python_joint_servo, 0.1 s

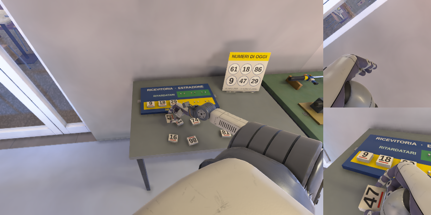R joints -25 48 8 102 60 -28 38, 463 -410 74, 30 55 -78, 87 -49 0, 29, tips 15 17 124, 15 76 125, 6 45 63, -10 43 56, -22 42 51. L joints 42 24 -17 129 -139 55 -73, 528 48 594, 21 -97 11, -98 -21 -4, 96, tips 15 12 123, 21 -106 124, 4 -106 125, -13 -107 122, -28 -104 102. Torso joints 920. Base. Head -40 48. Camera 111 -50 712, 52 -43 -74, -64 -77 0
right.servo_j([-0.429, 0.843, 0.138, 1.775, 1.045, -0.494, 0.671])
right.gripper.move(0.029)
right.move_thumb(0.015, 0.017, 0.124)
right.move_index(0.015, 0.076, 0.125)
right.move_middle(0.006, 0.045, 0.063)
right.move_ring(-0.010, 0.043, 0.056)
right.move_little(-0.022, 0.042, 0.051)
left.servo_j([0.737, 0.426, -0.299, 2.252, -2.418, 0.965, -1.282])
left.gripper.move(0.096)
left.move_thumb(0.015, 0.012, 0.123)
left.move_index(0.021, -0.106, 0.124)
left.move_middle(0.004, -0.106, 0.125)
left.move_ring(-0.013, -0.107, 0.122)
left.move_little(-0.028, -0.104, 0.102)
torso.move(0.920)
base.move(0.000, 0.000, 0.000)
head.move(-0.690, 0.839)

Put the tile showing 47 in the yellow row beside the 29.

right.servo_j([-0.403, 0.685, 0.236, 1.807, 0.763, -0.603, 0.872])
right.gripper.move(0.014)
right.move_thumb(0.016, 0.032, 0.122)
right.move_index(0.017, 0.062, 0.123)
